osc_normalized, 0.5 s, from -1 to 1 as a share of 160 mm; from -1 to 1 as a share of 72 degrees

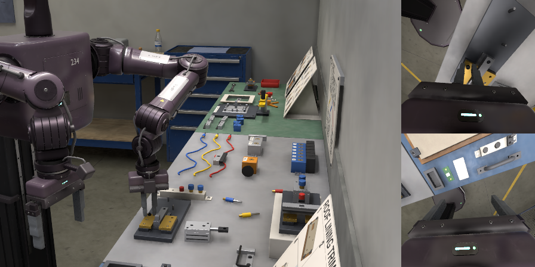R 384 -343 211, 0 0 -100, 0 -100 0, 110. L 340 66 49, 0 0 -100, 80 60 0, 15. Base. Camera 1018 -998 694, -41 86 -31, 90 43 -1

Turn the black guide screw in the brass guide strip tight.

[0.000, 0.000, 0.000, 0.000, 0.000, 0.000, -1.00, -0.002, 0.002, 0.001, 0.000, 0.001, 0.004, 1.00, 0.000, 0.000, 0.000]
